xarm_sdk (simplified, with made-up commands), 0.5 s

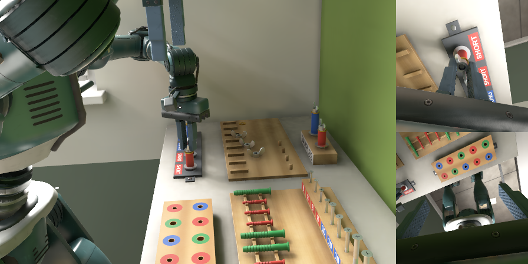R 349 -50 1229, 0 0 -100, 0 -100 0, 110. L 286 281 924, 0 0 -100, -93 38 0, 17. Base. Camera 512 -681 1333, -19 92 -36, 98 18 -7
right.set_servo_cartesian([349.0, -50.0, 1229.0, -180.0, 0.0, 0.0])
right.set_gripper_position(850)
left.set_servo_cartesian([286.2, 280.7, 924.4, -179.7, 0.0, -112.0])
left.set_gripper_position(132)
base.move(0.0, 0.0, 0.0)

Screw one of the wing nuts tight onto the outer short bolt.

left.set_servo_cartesian([286.5, 280.7, 924.3, -180.1, 0.1, -176.3])
left.set_gripper_position(97)
